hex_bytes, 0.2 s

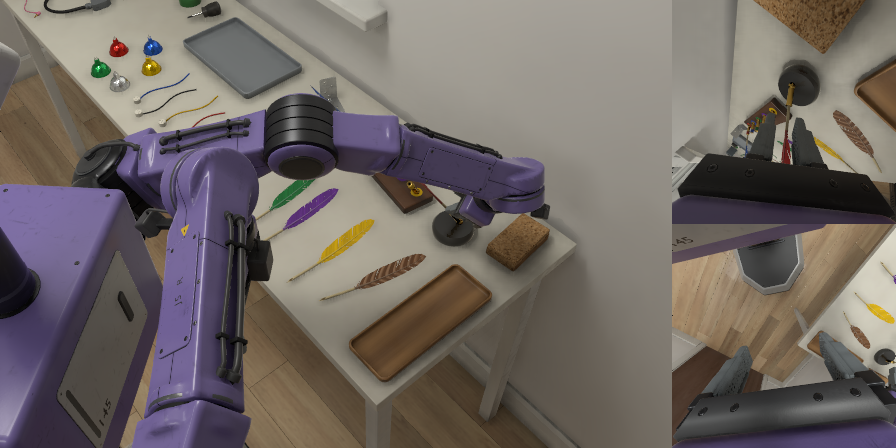R -141 661 441, 0 100 0, 10 0 99, 94. L 185 859 783, -25 79 56, -49 40 -78, 26. Camera 965, -3 76 65, 100 4 0

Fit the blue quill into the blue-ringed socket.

8008008008008008000007796518297C887A74BB98
